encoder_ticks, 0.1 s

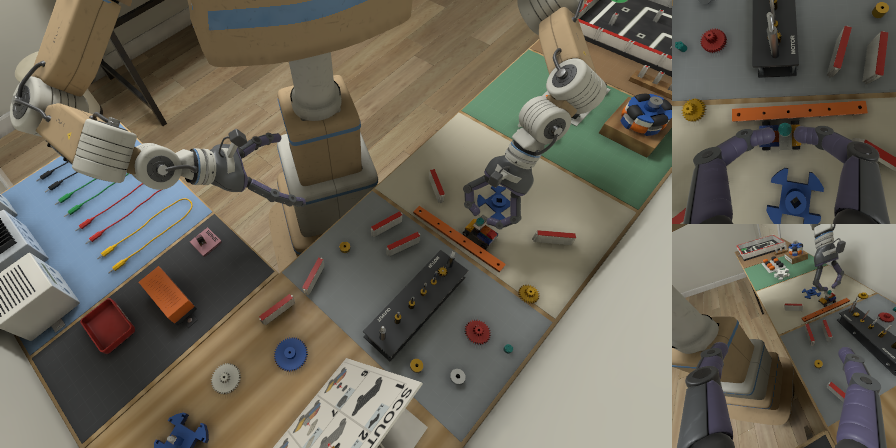R joints 38 45 -42 106 -72 16 136, 304 -116 240, -15 82 -55, 98 8 -16, 126, tips 0 -74 146, 0 74 147. L joints 32 39 -39 77 -63 -18 125, 432 253 71, 24 -43 -87, -87 -50 0, 19, tips 0 19 130, 0 -17 130. Torso joints 635. Base. Camera 830 -109 865, -52 7 -85, 26 96 -8
2483,2559,1573,3256,1224,2226,3590,126,0,-74,146,0,74,147,2417,2493,1603,2929,1335,1840,3473,19,0,19,130,0,-17,130,635,0,0,2048

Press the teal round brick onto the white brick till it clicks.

2484,2559,1573,3256,1224,2226,3590,126,0,-74,146,0,74,147,2417,2492,1603,2929,1335,1840,3474,19,0,18,130,0,-17,130,635,0,0,2048
